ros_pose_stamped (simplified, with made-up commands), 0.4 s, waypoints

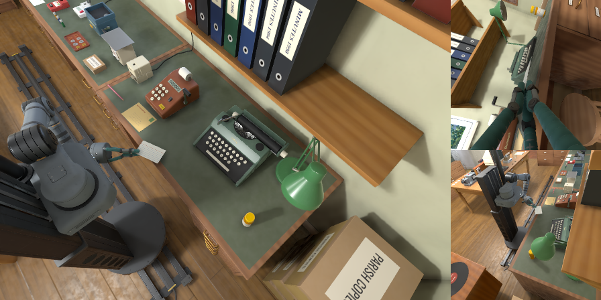R 311 123 35, 78 -62 0, -54 -68 -51, 5. Base. Camera 242 -512 1057, 34 32 -88, 75 -66 5
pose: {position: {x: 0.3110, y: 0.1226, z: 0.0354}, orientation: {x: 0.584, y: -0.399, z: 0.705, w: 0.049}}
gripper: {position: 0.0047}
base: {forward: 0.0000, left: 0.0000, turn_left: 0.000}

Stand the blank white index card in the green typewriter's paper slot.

pose: {position: {x: 0.4003, y: 0.0941, z: 0.1468}, orientation: {x: 0.602, y: -0.469, z: 0.631, w: 0.138}}
gripper: {position: 0.0000}
